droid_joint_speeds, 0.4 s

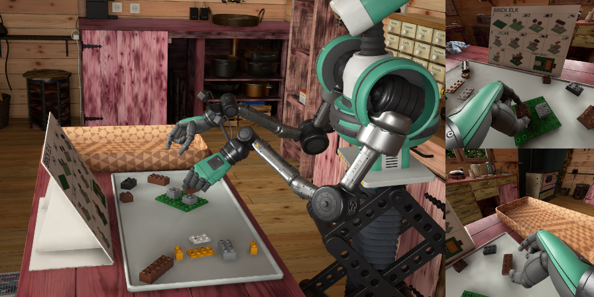R joints 13 24 -7 116 4 -71 79, 562 -252 118, 47 39 -79, 64 -76 0, 29, tips 15 17 124, 15 77 125, 7 44 75, -10 40 66, -21 39 59. L joints 26 0 -50 98 -26 -84 107, 513 -65 68, 41 -41 -82, -69 -72 2, 15, tips 15 -25 124, 15 -66 125, 6 -45 63, -10 -43 56, -22 -42 51. Torso joints 246. Base. Camera 556 1507 711, -8 -95 -32, -100 7 4

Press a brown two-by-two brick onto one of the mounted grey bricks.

[0.00, 0.00, 0.00, 0.00, 0.00, 0.00, 0.00, 0.70, 0.000, 0.000, 0.000, 0.000, 0.000, 0.000, 0.000, 0.000, 0.000, 0.000, 0.000, 0.000, 0.000, 0.000, 0.000, -0.01, 0.01, 0.00, 0.02, -0.01, -0.01, 0.00, 1.00, 0.000, 0.000, 0.000, 0.000, 0.000, 0.000, 0.000, 0.000, 0.000, 0.000, 0.000, 0.000, 0.000, 0.000, 0.000, 0.000, 0.000, 0.000, 0.000]
